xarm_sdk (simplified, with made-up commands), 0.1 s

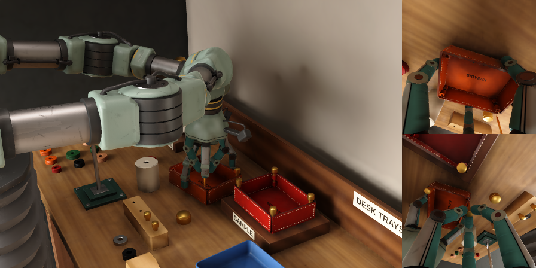R 561 79 97, -4 11 -99, -98 -19 2, 9, tips 0 -12 146, 11 6 147, -12 6 146. L 584 184 32, -10 5 -99, 93 -36 -12, 121, tips 0 73 147, 54 -31 150, -60 -36 149. Base. Camera 275 -928 686, 24 87 -43, 96 -29 -4
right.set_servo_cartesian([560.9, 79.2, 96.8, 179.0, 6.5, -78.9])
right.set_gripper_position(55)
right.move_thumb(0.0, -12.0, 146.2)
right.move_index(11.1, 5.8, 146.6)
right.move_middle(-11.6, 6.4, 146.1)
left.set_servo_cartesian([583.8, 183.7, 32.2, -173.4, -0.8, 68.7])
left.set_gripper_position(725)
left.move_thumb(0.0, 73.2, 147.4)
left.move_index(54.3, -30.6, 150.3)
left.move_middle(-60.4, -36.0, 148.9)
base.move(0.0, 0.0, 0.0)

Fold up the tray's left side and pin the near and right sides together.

right.set_servo_cartesian([568.3, 79.6, 90.3, 179.0, 6.4, -78.9])
right.set_gripper_position(0)
right.move_thumb(0.0, -3.2, 142.2)
right.move_index(2.0, -0.3, 141.5)
right.move_middle(-3.7, 1.2, 142.0)
left.set_servo_cartesian([583.0, 184.0, 29.8, -172.7, -0.7, 68.5])
left.set_gripper_position(635)
left.move_thumb(-2.0, 45.2, 150.4)
left.move_index(49.5, -23.1, 151.1)
left.move_middle(-37.0, -5.2, 148.8)
base.move(0.1, -0.1, 0.0)
